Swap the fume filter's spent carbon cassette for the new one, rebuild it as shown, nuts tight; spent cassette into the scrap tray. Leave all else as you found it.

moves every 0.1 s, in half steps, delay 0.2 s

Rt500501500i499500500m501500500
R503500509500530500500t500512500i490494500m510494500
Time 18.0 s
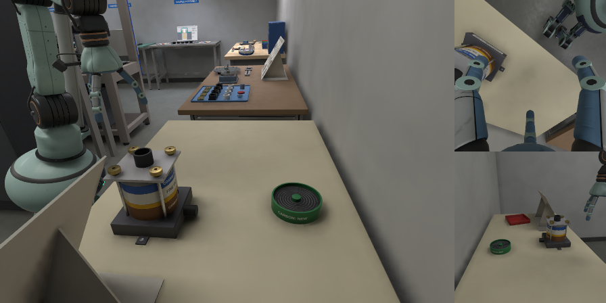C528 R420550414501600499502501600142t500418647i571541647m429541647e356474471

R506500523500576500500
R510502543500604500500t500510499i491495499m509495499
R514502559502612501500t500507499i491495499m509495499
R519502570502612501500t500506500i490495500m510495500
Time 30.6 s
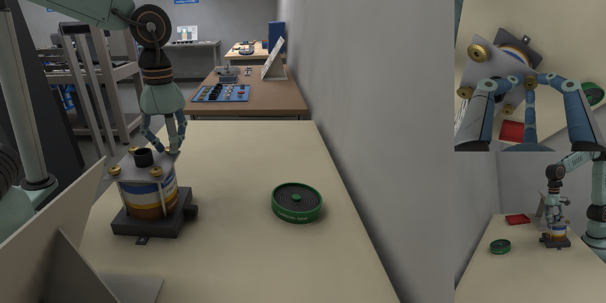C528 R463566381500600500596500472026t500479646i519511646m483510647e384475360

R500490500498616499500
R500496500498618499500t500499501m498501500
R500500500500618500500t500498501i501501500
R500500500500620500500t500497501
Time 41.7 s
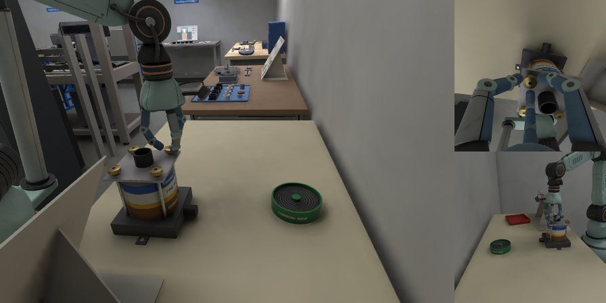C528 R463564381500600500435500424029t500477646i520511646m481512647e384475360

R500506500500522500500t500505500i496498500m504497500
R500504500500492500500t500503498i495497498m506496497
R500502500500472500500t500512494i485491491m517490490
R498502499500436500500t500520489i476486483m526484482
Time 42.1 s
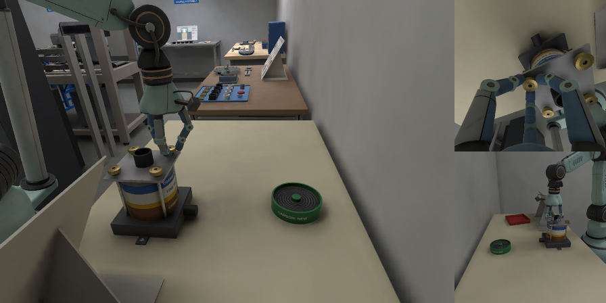C528 R463566381500600500410500455023t500481647i517510647m483511647e384475360

R500500500500402500500m525485483
R500500500502388501500t500516492i482489489m521489487
R500500500502384501500t500518491i480487487m524489485
R498500499500384500500t500520489i478485485m527487483
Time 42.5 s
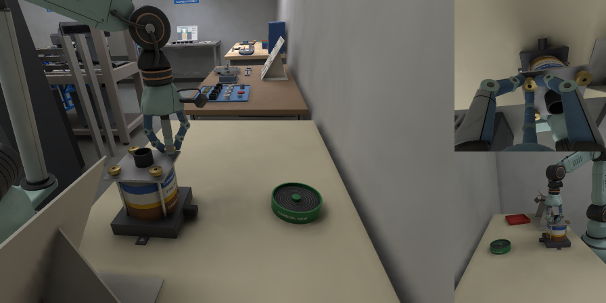C528 R463566381500600500446500416019t500482646i514509645m484508646e384475360

R498500499500384500500t500521488i477485483m528486481
R498500499500382500500
R499500497500386500500m527487482
R499498497502384501500
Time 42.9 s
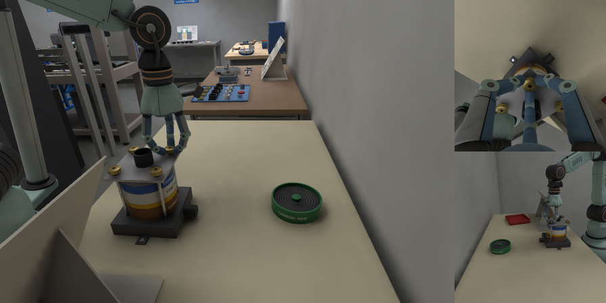C528 R463567381500600500530500405019t500482645i514509645m484508646e384475360

R499500497502384501500
R499500497500384500500
R499498497500384500500
R499498497502386501500
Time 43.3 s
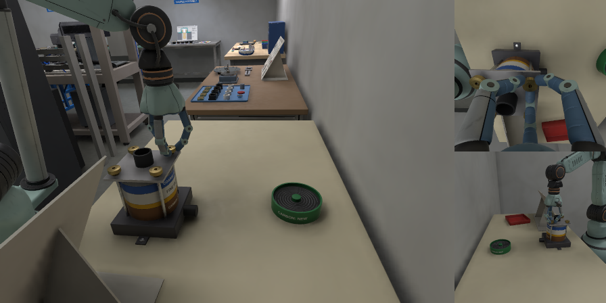C528 R463567381500600500592500461019t500482645i515508645m485509646e384475360

R501500498502384501500
R501500498500382500500
R501498498500382500500
R501498498500382500500
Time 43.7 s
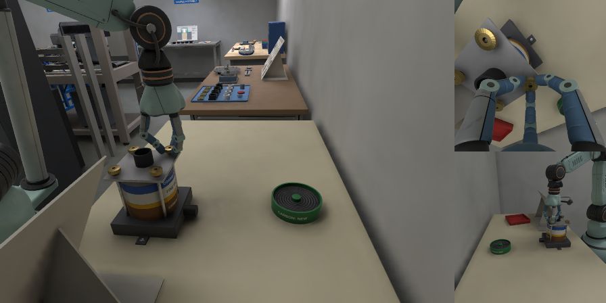C528 R463566381500600500590500544019t500483645i515508645m485509646e385475360

R501500498502386501500
R501500498502386501500
R501498498500392500500
R501498498501432498500
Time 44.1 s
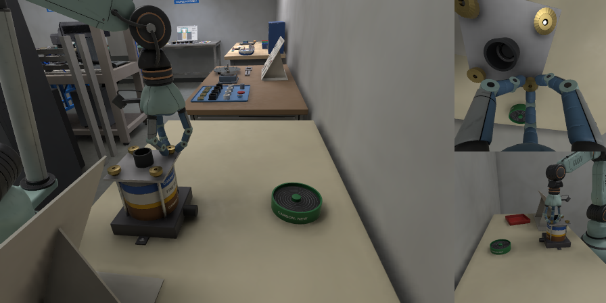C528 R463566381500600500524500597019t500483645i515509645m485509646e385475360

R501500498500474500500
R501500498500496500500
hold
R501498498t500515492i481488488m520488487
